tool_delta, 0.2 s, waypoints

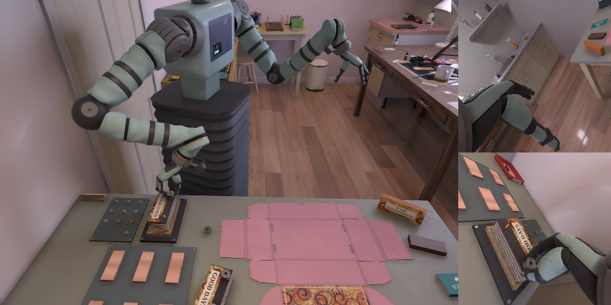R -205 620 681, 0 100 0, -96 0 -30, 18, tips 13 23 105, 20 55 106, 5 54 105. L 457 403 1060, 0 100 0, -92 0 40, 81, tips 13 10 103, 18 -89 104, 3 -90 105. Base. Camera 1519, -1 57 82, 100 3 0

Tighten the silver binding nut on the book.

R500500500500500528484t500504499i500497500m500498500 L500500500 B500500500
